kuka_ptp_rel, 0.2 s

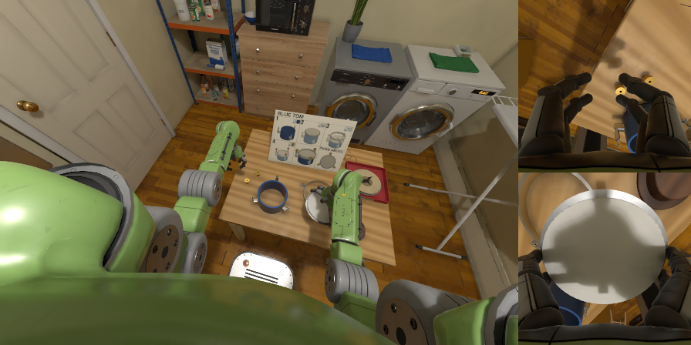R joints 1 -29 68 53 143 112 -71, 443 -203 860, 0 0 -100, -84 -55 0, 126, tips 19 -90 136, 18 88 137, -18 88 138, -18 -90 136. L joints 9 2 70 9 30 -97 141, 550 270 870, 0 0 -100, 51 -86 0, 38, tips 19 27 146, 18 -27 147, -18 -27 146, -18 27 147. Torso joints 806. Base. Camera 99 18 1637, 49 13 -86, 26 -97 0

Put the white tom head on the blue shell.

R: PTP_REL {A1 -7.28, A2 1.28, A3 0.40, A4 -0.10, A5 -1.47, A6 2.67, A7 6.75}
R: SET_thumb({thumb_x -0.4, thumb_y 1.2, thumb_z 0.4})
R: SET_index({index_x 1.0, index_y 0.7, index_z 0.2})
R: SET_middle({middle_x 1.0, middle_y 0.8, middle_z 0.2})
L: PTP_REL {A1 -0.01, A2 0.08, A3 0.03, A4 -0.06, A5 0.03, A6 -0.09, A7 0.05}
L: GRIP(38.1)
